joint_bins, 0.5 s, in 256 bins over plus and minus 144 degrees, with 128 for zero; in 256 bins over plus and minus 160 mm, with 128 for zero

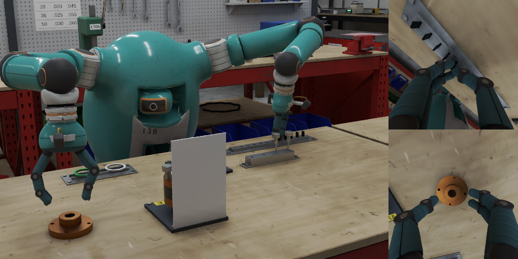R joints 105 71 -73 58 -89 87 -63, 650 -428 937, 14 -5 -99, -26 -96 1, 58, tips 0 -38 145, 12 37 146, -12 37 146. L joints 116 89 -94 124 -71 87 10, 361 292 893, -27 7 -96, 66 -71 -24, 0, tips 0 5 144, 12 -5 146, -12 -3 144. Torso joints 404. Base. Camera 1627 -632 1320, -86 43 -26, 45 89 -2

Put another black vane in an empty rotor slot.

128 128 128 128 128 128 128 117 128 128 128 128 128 128 128 128 128 134 123 132 127 132 134 126 0 128 128 128 128 128 128 128 128 128 128 128 128 128
